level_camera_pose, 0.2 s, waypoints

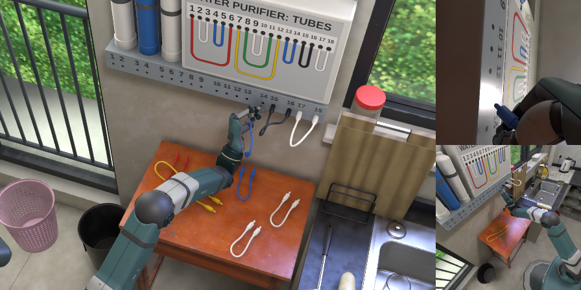R 177 1220 1131, 80 -32 51, -45 -88 15, 0, tips 15 37 125, 17 47 124, 6 44 66. Base. Camera 1649, 3 78 63, 100 -4 0
R544805533580468551455412515000t500500500i500500500m500500500 B500500500

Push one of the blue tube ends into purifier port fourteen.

R544806532579468552455412515000t500508498i501495498
